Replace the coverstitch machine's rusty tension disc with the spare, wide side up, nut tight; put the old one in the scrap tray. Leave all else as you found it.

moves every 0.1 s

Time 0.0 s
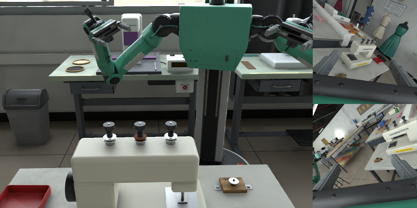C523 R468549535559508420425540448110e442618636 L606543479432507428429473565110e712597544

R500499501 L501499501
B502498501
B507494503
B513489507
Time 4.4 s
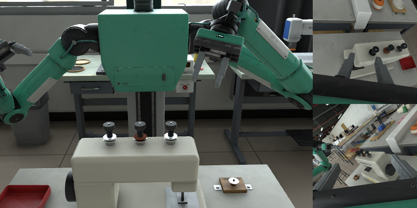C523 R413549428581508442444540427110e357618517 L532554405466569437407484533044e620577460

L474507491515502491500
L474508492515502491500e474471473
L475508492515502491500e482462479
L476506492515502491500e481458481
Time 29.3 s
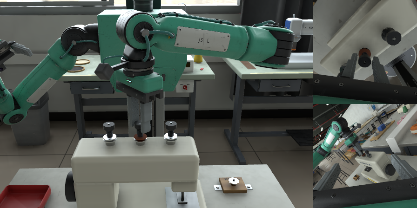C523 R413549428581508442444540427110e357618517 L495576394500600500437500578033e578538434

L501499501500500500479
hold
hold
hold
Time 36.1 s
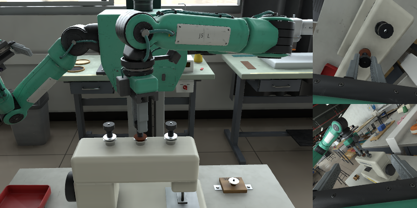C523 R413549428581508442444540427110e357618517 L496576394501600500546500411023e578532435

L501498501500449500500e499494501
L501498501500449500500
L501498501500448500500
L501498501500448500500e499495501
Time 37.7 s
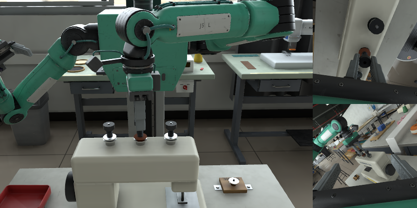C523 R413550428581508442444540427110e358618517 L495575394500600500484500599023e578521438

hold
L501498501
hold
hold
R507500499500501501460 L501494501
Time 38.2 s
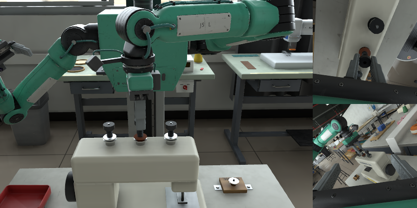C523 R413550428581508442444540427110e358618517 L495575394500600500484500599023e578521438

R514501496501502503460 L501488501
R525503492503503506460 L502481502
R535505489504504509460 L505477502499500500500e501487505
R544505487504505511461 L518476503495500500500
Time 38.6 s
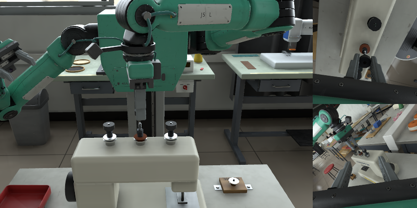C523 R423551424578517439438538431047e352610514 L496567394500600500485500599023e578517439

R547506486505505512500e477456467 L532479504491500500500
R546506487505505511500e488462457 L540486505488500500500
R542505487504505510500e505479447 L542493505487500500500
R542505487504505511500e520490436 L543496504485500500500
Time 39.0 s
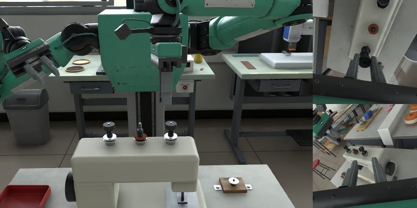C523 R442555418568533435427531439030e347595496 L512561395500598482485517597023e595512447

R544505486505506511500e532492429 L545496504485500500500
R546504486505506511500 L547496505485500499500
R547504486505505512500 L549496506484500499500
R547504486505505512500 L549495506483500500500
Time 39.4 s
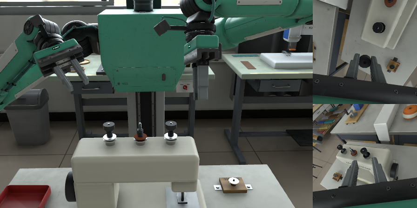C523 R462557411556549433418522448030e364591465 L532560397501591459485540590023e616514460

R547503487505506512500 L548494506483500500500e544511538
R546505487504506512500 L545495506485500500500e538512537
R545508487505506512500 L540495506487500499500e534514535
R540514487505505511500 L531496504489499499500
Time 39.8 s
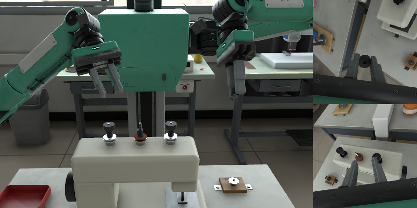C523 R482560404539563433410509457030e388583442 L552558399501579439485561578023e634519477

R533521489504504510500e532483480 L519497503493499500500
R521521492503504508500e516480487 L508498502496500500500
R510515496502503505500e507486493
R504508499501501502500e502495498 L499498501
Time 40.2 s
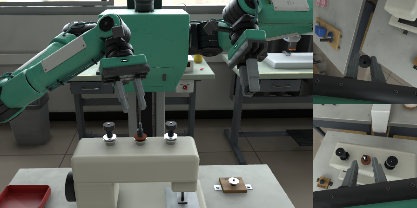C523 R493568400526570434407500463030e398575436 L558557399501574433485566573023e638523482

Re500499500
hold
hold
R499499501
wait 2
R498499502 L497499501
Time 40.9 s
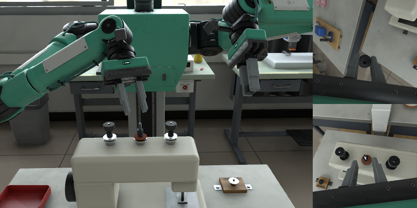C523 R494569400526571434407500463030e398575436 L558557399501574433485566573023e638522482

hold
hold
hold
R501503498
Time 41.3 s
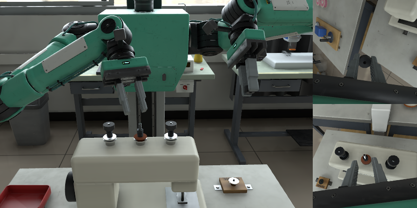C523 R493569400526571434407500463030e398575436 L558557399501574433485566573023e638522482

R502509493
R503515489
R504518486
R504515489
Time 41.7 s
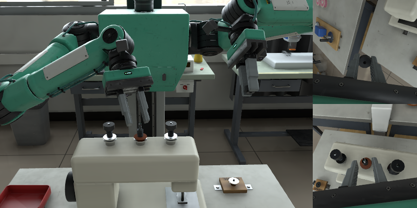C523 R495575395526571434407500463030e398578437 L558557399501574433485566573023e638522482

R503510492
R501505496
R500502499
hold
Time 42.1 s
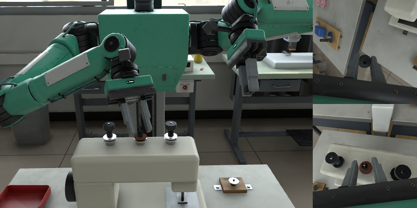C523 R496579393526571434407500463030e398580437 L558557399501574433485566573023e638522482

hold
R499499501500500500478
hold
hold
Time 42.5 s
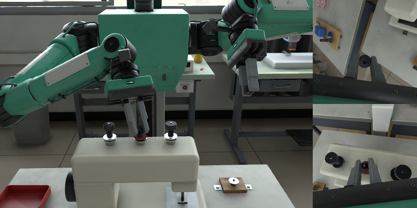C523 R496579393526571434407500463013e398580437 L558557399501574433485566573023e638522482

hold
R499498502
R499493502
R499488501
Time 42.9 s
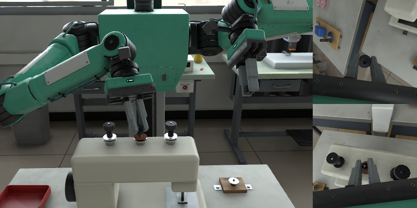C523 R496577393526571434407500463013e399579437 L558557399501574433485566573023e638522482

R499483501
R499478501
R496474501
R490475500
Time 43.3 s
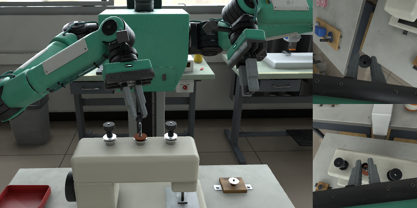C523 R495567393526571434407500463013e400574435 L558557399501574433485566573023e638522482

R475482498
R460491497
R452496497
R452500497
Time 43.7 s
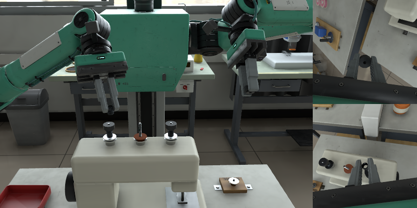C523 R478564391526571434407500463013e387573440 L558557399501574433485566573023e638522482

R460510497
R470521498
R484529499
R494531500
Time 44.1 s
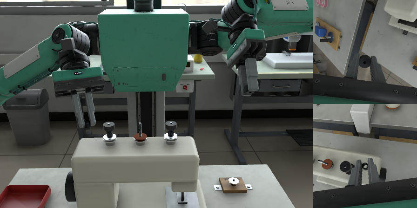C523 R467574390526571434407500463013e375578449 L558557399501574433485566573023e638522482

R499525501
R500515502
R500507502
hold
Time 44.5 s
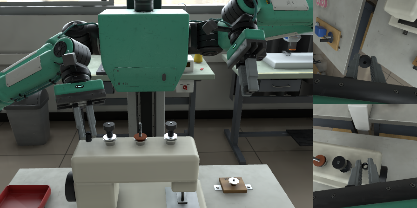C523 R467580390526571434407500463013e373582452 L558557399501574433485566573023e638522482

hold
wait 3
R501498501
hold
hold
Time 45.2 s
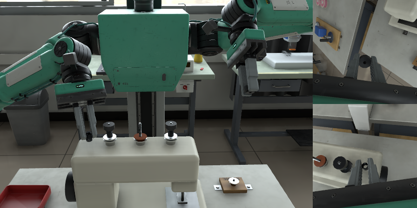C523 R468580390526571434407500463013e374582451 L558557399501574433485566573023e638522482

hold
R499503501
R499506501
R500506501
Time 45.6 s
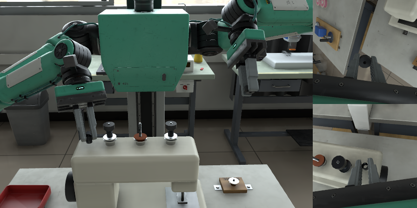C523 R467582390526571434407500463013e373583452 L558557399501574433485566573023e638522482

R500506501
R500504501
R499501501500500500510
R499500501500500500509
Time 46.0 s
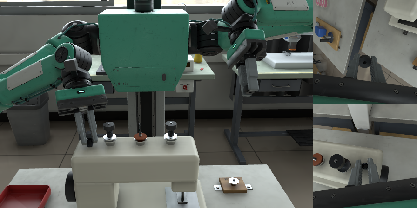C523 R468583390526571434407500463016e373584452 L558557399501574433485566573023e638522482

hold
hold
R500498501
R500494501
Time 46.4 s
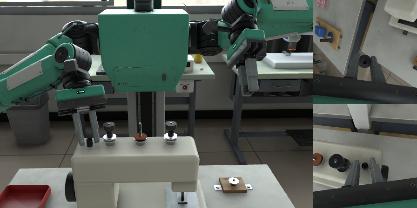C523 R468583390526571435407500463022e373584452 L558557399501574433485566573023e638522482

R500487501
R500477501
R502469502
R513468503
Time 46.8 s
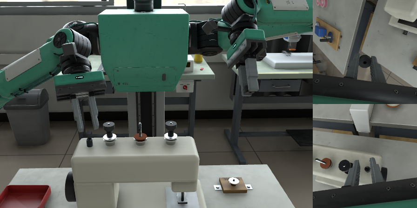C523 R468573390526571434407500463022e375579449 L558557399501574433485566573023e638522482

R526472504500500500520
R538484504
R545495505
R545501505
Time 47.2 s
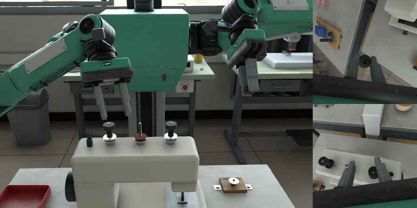C523 R486568392526571435407500463042e389575439 L558557399501574433485566573023e638522482

R540505505
R526514504
R512522503
R503521502
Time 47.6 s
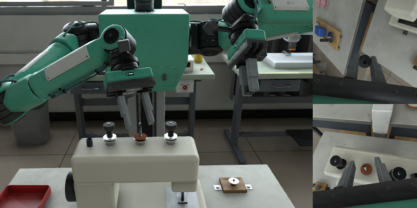C523 R496575393526571434407499463042e400578436 L558557399501574433485566573023e638522482

R500514502
R499506501
R499502501
hold
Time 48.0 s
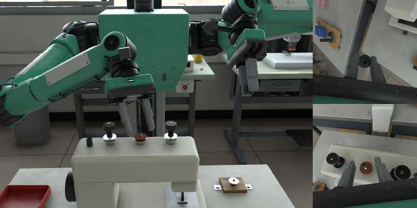C523 R496578393526571434407500463042e399580437 L558557399501574433485566573023e638522482

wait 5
R498499501
hold
hold
hold
